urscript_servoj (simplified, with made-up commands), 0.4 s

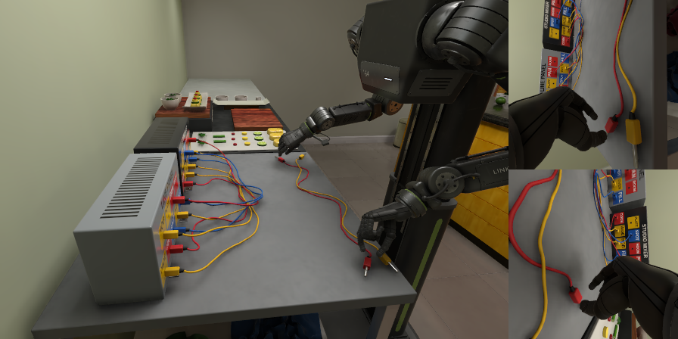R joints -43 17 -4 130 -18 -41 -12, 298 -268 40, 27 -51 -82, 89 46 1, 11, tips 13 23 104, 13 56 105, 6 36 62, -9 34 55, -18 33 50. L joints -62 19 4 133 -14 -25 -14, 221 294 41, 31 48 -82, -84 54 0, 11, tips 13 -23 104, 13 -56 105, 6 -37 62, -9 -34 55, -18 -33 50. Torso joints 878. Base. Camera 542 731 460, -11 -89 -44, -99 11 2
right: servoj([-0.7578, 0.2952, -0.0674, 2.2744, -0.3055, -0.7216, -0.2178])
right: rq_move(220)
right: set_thumb([0.013, 0.023, 0.104])
right: set_index([0.013, 0.056, 0.105])
right: set_middle([0.006, 0.036, 0.062])
right: set_ring([-0.009, 0.034, 0.055])
right: set_little([-0.018, 0.033, 0.050])
left: servoj([-1.0778, 0.3229, 0.0740, 2.3230, -0.2461, -0.4403, -0.2504])
left: rq_move(219)
left: set_thumb([0.013, -0.023, 0.104])
left: set_index([0.013, -0.056, 0.105])
left: set_middle([0.006, -0.037, 0.062])
left: set_ring([-0.009, -0.034, 0.055])
left: set_little([-0.018, -0.033, 0.050])
set_torso([0.878])
set_base([0.000, 0.000, 0.0000])

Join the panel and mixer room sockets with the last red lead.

right: servoj([-0.7306, 0.2868, -0.0757, 2.1846, -0.3157, -0.6635, -0.2104])
right: set_thumb([0.013, 0.022, 0.104])
right: set_little([-0.018, 0.033, 0.049])
left: servoj([-1.0308, 0.3119, 0.0557, 2.2275, -0.2599, -0.3827, -0.2538])
left: rq_move(220)
left: set_thumb([0.013, -0.022, 0.104])
left: set_middle([0.006, -0.036, 0.062])
